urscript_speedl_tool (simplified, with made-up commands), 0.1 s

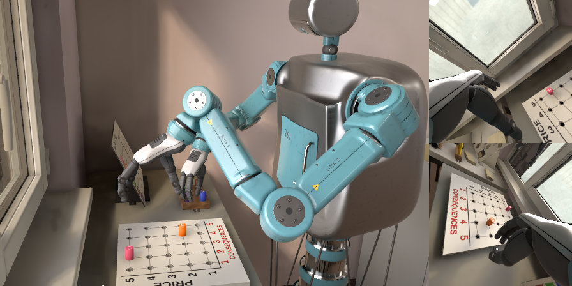R -46 540 1166, 0 100 0, -55 0 -84, 28, tips 15 25 124, 24 68 125, 6 69 125. L -122 380 829, 0 100 0, 96 0 28, 96, tips 15 12 123, 21 -106 124, 4 -106 125. Base. Camera 639, 1 30 95, 100 -4 0

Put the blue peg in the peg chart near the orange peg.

right: speedl(in_tool([-0.073, -0.201, 0.005, 0.00, 0.00, 0.00]), a=5)
right: rq_move(178)
right: set_thumb([0.000, 0.000, 0.000])
right: set_index([0.000, 0.000, 0.000])
right: set_middle([0.000, 0.000, 0.000])
left: speedl(in_tool([0.000, 0.000, 0.000, 0.00, 0.00, 0.00]), a=5)
left: rq_move(0)
left: set_thumb([0.000, 0.000, 0.000])
left: set_index([0.000, 0.000, 0.000])
left: set_middle([0.000, 0.000, 0.000])
set_base([0.000, 0.000, 0.00])
